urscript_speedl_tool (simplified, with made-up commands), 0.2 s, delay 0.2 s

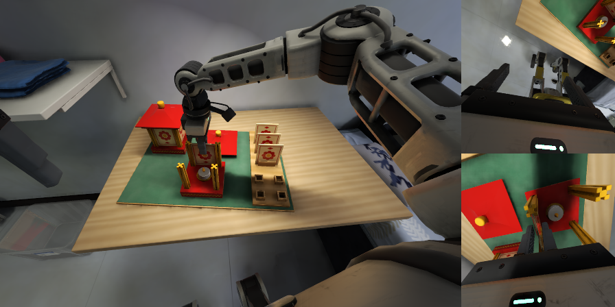R -83 356 372, 0 100 0, -5 0 -100, 17. L -257 146 91, 0 100 0, 94 0 33, 110. Base. Head -19 46. Camera 1235, 0 72 70, 100 0 0

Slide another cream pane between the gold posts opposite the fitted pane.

right: speedl(in_tool([0.089, -0.058, -0.075, 0.00, 0.00, 0.00]), a=5)
right: rq_move(215)
left: speedl(in_tool([0.000, 0.000, 0.000, 0.00, 0.00, 0.00]), a=5)
left: rq_move(0)
set_base([0.000, 0.000, 0.00])
set_head([0.00, 0.00])
